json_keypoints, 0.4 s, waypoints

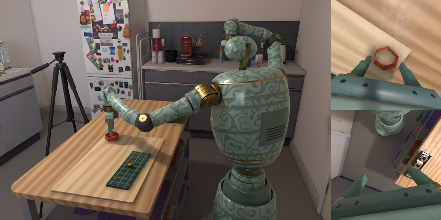R 387 -140 394, 0 0 -100, 0 100 0, 110. L 449 624 61, 1 1 -100, 93 -37 0, 79. Base. Camera -877 953 695, 83 -42 -36, -46 -89 -2
{"right": {"points": [387.8, -140.2, 514.0, 387.3, -204.9, 393.9, 387.3, -74.9, 394.2]}, "left": {"points": [448.3, 622.6, 181.3, 494.8, 605.8, 61.3, 403.4, 642.6, 61.2]}, "base": [0.0, 0.0, 0.000]}

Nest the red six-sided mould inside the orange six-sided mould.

{"left": {"points": [448.0, 621.7, 157.7, 494.5, 604.8, 37.8, 403.1, 641.5, 37.6]}, "base": [0.0, -0.1, 0.000]}
